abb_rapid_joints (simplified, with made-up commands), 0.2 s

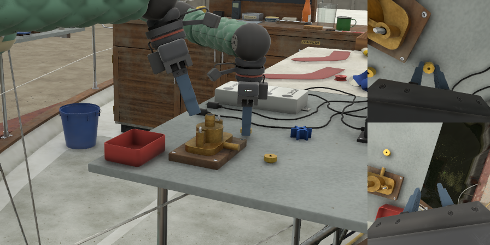R joints 70 52 -77 113 -121 80 37, 775 -212 163, 37 0 -93, 38 -91 15, 42. L joints 60 32 -72 92 -115 93 67, 804 124 26, 0 0 -100, -21 98 0, 26. Torso joints 771. Camera 1071 -1118 424, -31 90 -29, 94 33 2
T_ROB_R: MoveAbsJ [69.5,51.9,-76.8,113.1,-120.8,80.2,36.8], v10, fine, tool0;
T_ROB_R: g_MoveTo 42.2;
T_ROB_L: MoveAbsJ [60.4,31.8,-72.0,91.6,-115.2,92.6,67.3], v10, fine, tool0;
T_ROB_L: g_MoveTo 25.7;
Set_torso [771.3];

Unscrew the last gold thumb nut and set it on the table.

T_ROB_L: MoveAbsJ [59.9,31.7,-72.4,91.2,-115.7,91.8,66.4], v50, fine, tool0;
T_ROB_L: g_MoveTo 0.3;
